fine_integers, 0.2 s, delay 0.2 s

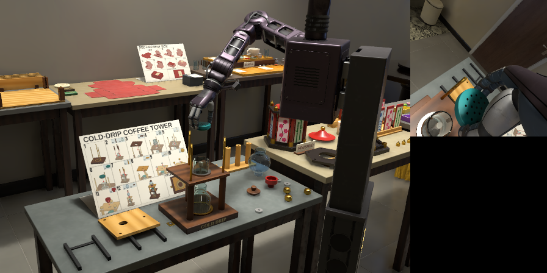R 392 0 348, 0 0 -100, 34 94 0, 51, tips 13 9 105, 20 72 106, 5 73 105, -9 35 47, -18 35 43. Base. Camera -187 1229 777, 40 -86 -33, -90 -43 3
39161,20,34776,-5455,-30883,-56,5120,1291,892,10465,2040,7241,10558,548,7304,10547,-856,3528,4718,-1821,3509,4251,0,0,0

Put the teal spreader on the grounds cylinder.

39082,16,30869,-5456,-30892,-66,3648,1491,2392,10265,1840,6441,10558,548,6404,10347,-867,3545,4710,-1787,3511,4235,7,16,0
